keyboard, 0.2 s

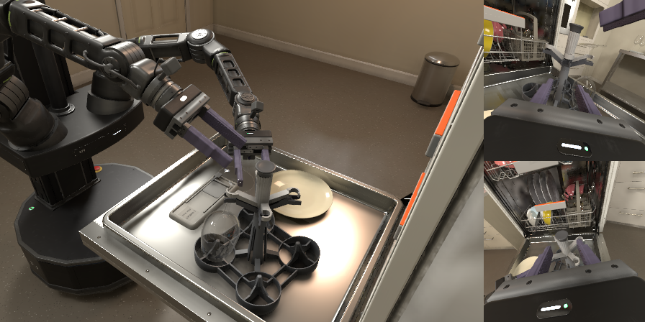R -3 398 558, 80 50 -34, -38 -1 -92, 58. L 50 543 646, 8 20 -98, -100 -1 -8, 54. Camera 688, 2 60 80, 100 -4 0

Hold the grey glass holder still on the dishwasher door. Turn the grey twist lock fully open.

R> d10 f4 l1 L> d2 r4 s5 k3 q1 l1
